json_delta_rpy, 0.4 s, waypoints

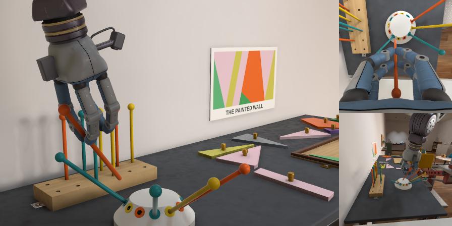R 447 -562 191, -30 -6 -95, 1 100 -7, 0, tips 18 -7 146, 18 6 146, -18 10 147, -18 -10 147. Base. Camera 758 -49 326, -67 -72 -18, -74 68 0

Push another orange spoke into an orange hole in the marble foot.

{"arm": {"position": {"x": 44.7, "y": 67.7, "z": -25.1}, "rotation": {"roll": 3.1, "pitch": 11.7, "yaw": 19.1}, "thumb": {"thumb_x": 0.0, "thumb_y": 1.2, "thumb_z": -1.2}, "index": {"index_x": 0.0, "index_y": -2.4, "index_z": -1.1}, "middle": {"middle_x": 0.0, "middle_y": -5.8, "middle_z": -2.2}, "ring": {"ring_x": 0.0, "ring_y": 5.7, "ring_z": -2.2}}, "base": {"forward": -0.1, "left": 0.0, "turn_left": 0.0}}
